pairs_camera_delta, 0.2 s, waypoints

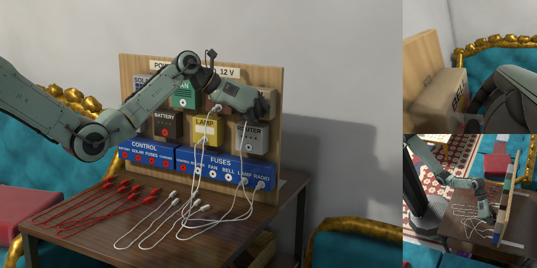R 157 -54 1441, 40 57 72, 81 16 -57, 0, tips 18 45 127, 25 69 132, 8 55 75, -14 52 67. Base. Camera 694, -1 -95 -31

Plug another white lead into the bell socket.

position x=+0 y=+0 z=+1 rotation rx=-0.5 ry=-0.1 rz=+0.2 thumb thumb_x=+6 thumb_y=+8 thumb_z=-3 index index_x=+2 index_y=-9 index_z=-6 middle middle_x=+0 middle_y=-1 middle_z=+7 ring ring_x=+0 ring_y=-3 ring_z=+7 | base forward=+0 left=+0 turn_left=+0.0
